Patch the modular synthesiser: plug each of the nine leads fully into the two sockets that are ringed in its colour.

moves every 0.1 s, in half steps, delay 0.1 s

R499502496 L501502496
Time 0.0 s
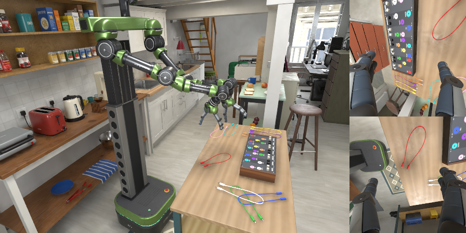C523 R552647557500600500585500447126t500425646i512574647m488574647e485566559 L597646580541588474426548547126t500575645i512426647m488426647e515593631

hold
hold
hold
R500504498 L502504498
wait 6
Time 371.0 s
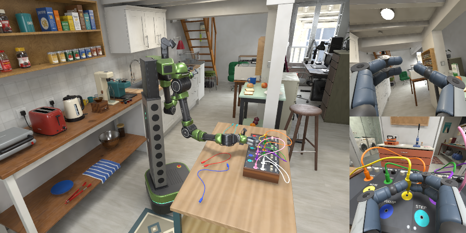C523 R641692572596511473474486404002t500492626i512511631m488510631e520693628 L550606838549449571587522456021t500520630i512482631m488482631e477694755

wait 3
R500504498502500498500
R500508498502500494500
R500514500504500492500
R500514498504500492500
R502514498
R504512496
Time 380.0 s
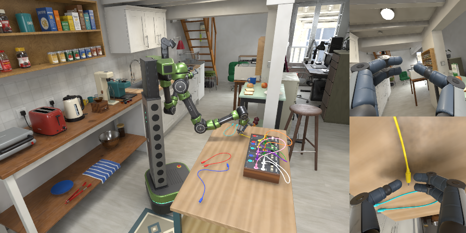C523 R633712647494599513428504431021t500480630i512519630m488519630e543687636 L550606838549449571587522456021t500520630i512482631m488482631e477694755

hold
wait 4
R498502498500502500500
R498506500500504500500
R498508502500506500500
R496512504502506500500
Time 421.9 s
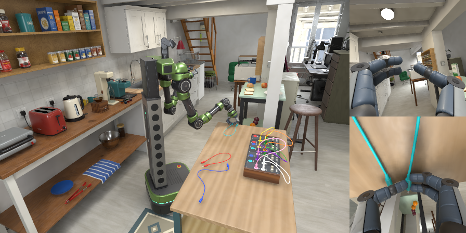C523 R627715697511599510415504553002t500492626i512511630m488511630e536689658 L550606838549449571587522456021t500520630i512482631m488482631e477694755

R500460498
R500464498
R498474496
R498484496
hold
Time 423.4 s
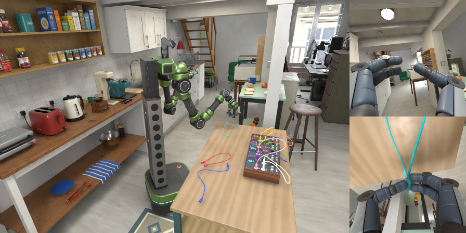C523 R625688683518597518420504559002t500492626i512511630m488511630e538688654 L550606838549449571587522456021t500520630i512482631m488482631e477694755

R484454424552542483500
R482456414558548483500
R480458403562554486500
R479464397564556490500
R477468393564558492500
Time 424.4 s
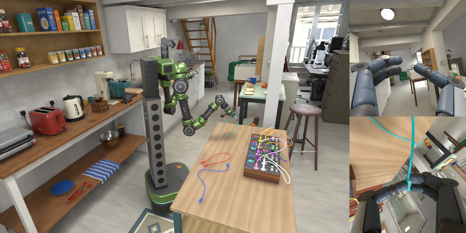C523 R618673645563556554478447582002t500492626i512511630m488511630e518694638 L550606838549449571587522456021t500520630i512482631m488482631e477694755

R467484393564562500500
R465486395564562500500
R463488395564562498500
R461490397562560498500
R459490397564560498500
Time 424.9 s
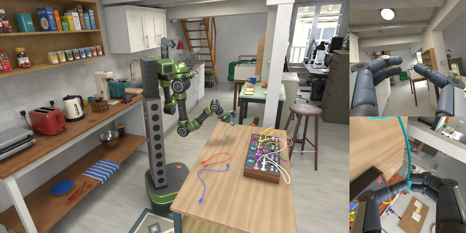C523 R612670624585533542507415553002t500492626i512511630m488511630e509695639 L550606838549449571587522456021t500520630i512482631m488482631e477694755

R455492399564560498500
R453494399566560498500
R451496401566558498500
R449498401566558496500t500517487i500484489m500483489
R447498401566558496500t500514490i500486491m500485491
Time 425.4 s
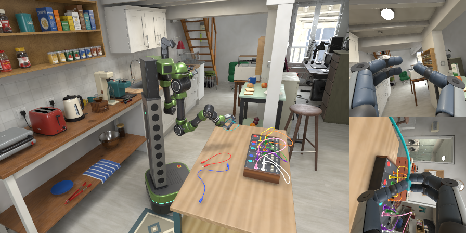C523 R603668604597518515517402504002t500492626i512511630m488511630e504695643 L550606838549449571587522456021t500520630i512482631m488482631e477694755

R445498399568556494500t500513492i500488493m500487492
R443498398568554492500
R441500396570554492500
R439500394572552490500
R441502388574550490500
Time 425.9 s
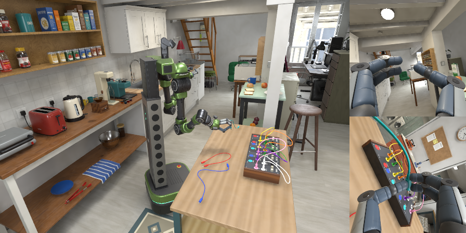C523 R591667583598513484504412453002t500492626i512511630m488511630e505695644 L550606838549449571587522456021t500520630i512482631m488482631e477694755

R447502383574544490500
R465506375578536490500
R487510368582528492500
R511512368586516494500
R533514375584506498500
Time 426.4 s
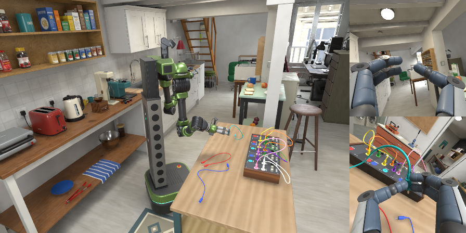C523 R585668558593521470484450415002t500492626i512511630m488511630e510694628 L550606838549449571587522456021t500520630i512482631m488482631e477694755

R563512390576498500500
R590512404562492502500
R618512413540490495500t500514491i500486492m500486492
R630518417518494486500t500516488i500485490m500484490
R614542431503498474500t500518487i500483489m500482489
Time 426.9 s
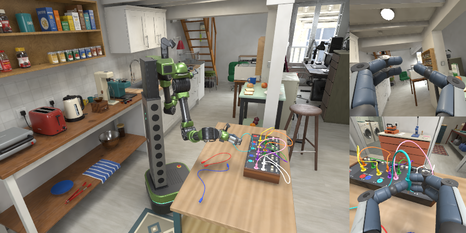C523 R604671538595528485488488402002t500492626i512511631m488511631e520686603 L550606838549449571587522456021t500520630i512482631m488482631e477694755

R583568446495500466500t500518485i500482488m500481488
R543590469493502466500
R512600484495502470500
R498594496
R494578498498502490500t500516489i500484490m500483490
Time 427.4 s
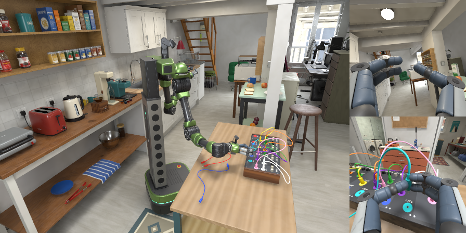C523 R614686531598508484485489402002t500492626i512511630m488511631e523685601 L550606838549449571587522456021t500520630i512482631m488482631e477694755

R498550498t500513492i500487492m500486492
R498528498
hold
hold
hold
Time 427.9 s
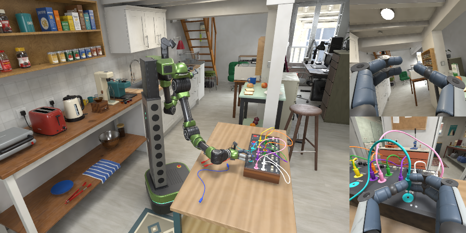C523 R614692532598506484484488402002t500492626i512511631m488511631e522685602 L550606838549449571587522456021t500520630i512482631m488482631e477694755

hold
hold
hold
R500504496
hold
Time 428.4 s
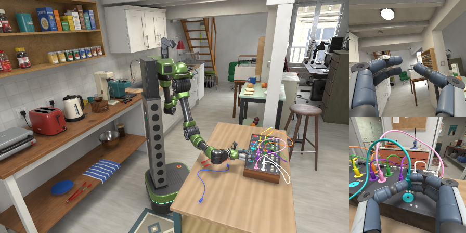C523 R614692532598506484484488402002t500492626i512511631m488511631e522685602 L550606838549449571587522456021t500520630i512482631m488482631e477694755

hold
hold
hold
hold
hold
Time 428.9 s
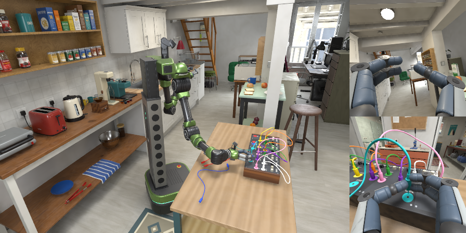C523 R614692531598506484484488402002t500492626i512511631m488511631e523685602 L550606838549449571587522456021t500520630i512482631m488482631e477694755

hold
hold
hold
hold
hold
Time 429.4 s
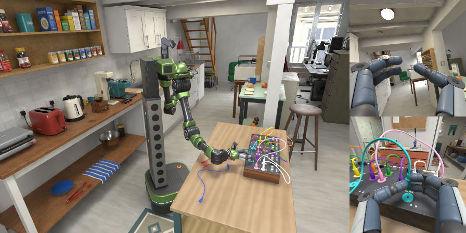C523 R614692531598506484484488402002t500492626i512511631m488511631e523685602 L550606838549449571587522456021t500520630i512482631m488482631e477694755

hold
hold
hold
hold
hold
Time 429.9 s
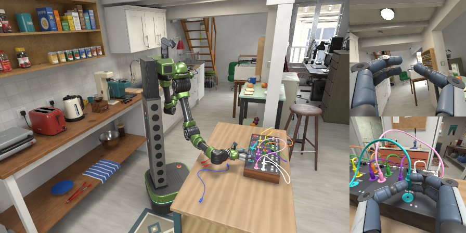C523 R614692531598506484484488402002t500492626i512511631m488511631e523685602 L550606838549449571587522456021t500520630i512482631m488482631e477694755

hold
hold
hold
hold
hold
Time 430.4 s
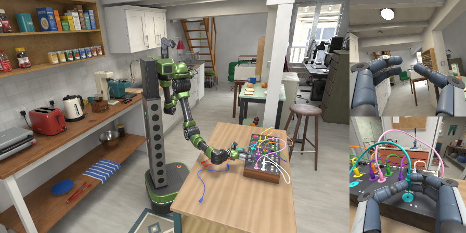C523 R614692531598506484484488402002t500492626i512511631m488511631e523685602 L550606838549449571587522456021t500520630i512482631m488482631e477694755

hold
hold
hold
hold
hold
